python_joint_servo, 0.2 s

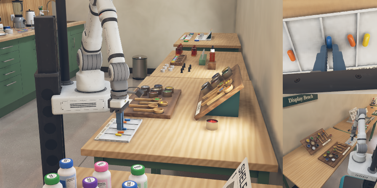R joints 76 32 116 0 31 -55, 171 -458 21, 0 -1 -100, -36 -93 1, 10. Torso joints 474. Base. Camera 58 -1883 541, 13 96 -26, 99 -14 -1
arm.servo_j([1.334, 0.566, 2.032, 0.004, 0.536, -0.967])
arm.gripper.move(0.010)
torso.move(0.474)
base.move(0.000, 0.000, 0.000)

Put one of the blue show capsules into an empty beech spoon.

arm.servo_j([1.330, 0.552, 2.030, -0.012, 0.555, -0.941])
arm.gripper.move(0.009)
